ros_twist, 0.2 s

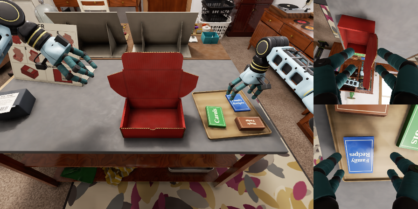R 591 -382 856, -2 2 -100, -9 100 2, 87, tips 19 -51 131, 19 52 131, -19 51 131, -19 -52 131. L 536 235 1015, 0 -64 -77, 98 14 -11, 40, tips 19 28 131, 19 -28 131, -19 -28 131, -19 28 131. Base. Head 0 49. Camera 133 0 1311, 66 0 -75, 0 -100 0

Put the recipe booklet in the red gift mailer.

right_twist: {linear: {x: 0.010, y: -0.005, z: -0.003}, angular: {x: 0.00, y: 0.00, z: 0.00}}
right_gripper: {position: 0.086}
right_thumb: {thumb_x: 0.000, thumb_y: 0.000, thumb_z: 0.000}
right_index: {index_x: 0.000, index_y: 0.000, index_z: 0.000}
right_middle: {middle_x: 0.000, middle_y: 0.000, middle_z: 0.000}
right_ring: {ring_x: 0.000, ring_y: 0.000, ring_z: 0.000}
left_twist: {linear: {x: 0.002, y: -0.001, z: -0.001}, angular: {x: 0.00, y: 0.00, z: 0.00}}
left_gripper: {position: 0.040}
left_thumb: {thumb_x: 0.000, thumb_y: 0.000, thumb_z: 0.000}
left_index: {index_x: 0.000, index_y: 0.000, index_z: 0.000}
left_middle: {middle_x: 0.000, middle_y: 0.000, middle_z: 0.000}
left_ring: {ring_x: 0.000, ring_y: 0.000, ring_z: 0.000}
cmd_vel: {linear: {x: 0.000, y: 0.000}, angular: {z: 0.00}}
head: {pan: 0.00, tilt: 0.00}
